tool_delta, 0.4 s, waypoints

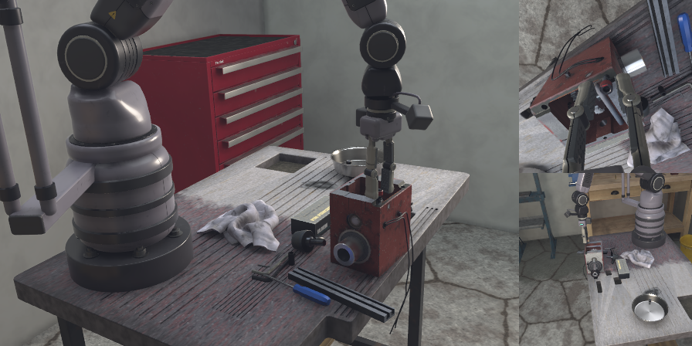R 156 295 740, 0 100 1, -80 0 -61, 20. Camera 441, -2 34 94, 100 6 0

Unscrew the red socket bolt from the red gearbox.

R500500500500500610500
